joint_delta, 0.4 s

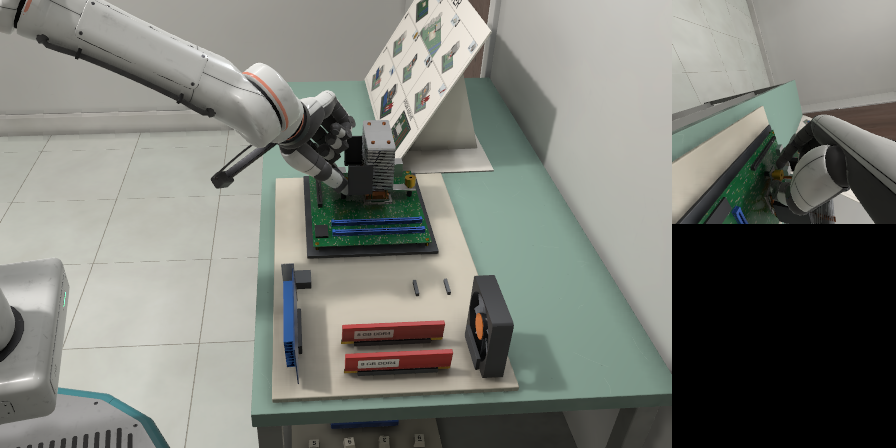R joints 6 7 113 51 55 -165, 658 92 65, 62 2 -78, 0 100 3, 9, tips 22 44 176, 28 88 178, 8 62 103, -14 57 91, -30 56 82. Torso joints 298. Base. Camera 427 -814 644, 19 79 -58, 97 -24 0

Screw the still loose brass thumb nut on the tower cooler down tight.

R461451569621340550514t499490500i495507500m501500501r500500502l500500502 B500500500
